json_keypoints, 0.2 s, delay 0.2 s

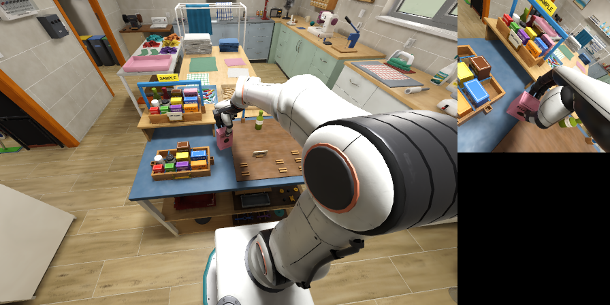R 592 104 183, 0 1 -100, 93 37 0, 38, tips 22 37 177, 33 96 178, 9 96 178, -14 60 80, -31 60 72. Base. Camera 18 148 686, 64 -7 -76, -11 -99 0
{"arm": {"points": [592.2, 102.9, 302.7, 565.5, 92.8, 182.6, 619.3, 114.2, 182.8], "thumb": [21.6, 36.7, 176.5], "index": [33.5, 96.0, 178.0], "middle": [9.2, 95.9, 178.2], "ring": [-14.1, 60.0, 79.7], "little": [-31.3, 59.7, 72.0]}, "base": [0.0, 0.0, 0.000]}

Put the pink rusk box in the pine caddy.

{"arm": {"points": [581.3, 162.6, 313.8, 560.7, 160.3, 193.7, 603.2, 167.0, 194.0], "thumb": [22.7, 55.8, 172.2], "index": [32.4, 86.9, 176.0], "middle": [8.8, 85.7, 175.0], "ring": [-14.3, 60.4, 79.7], "little": [-30.8, 59.7, 71.9]}, "base": [-0.1, 0.1, 0.000]}
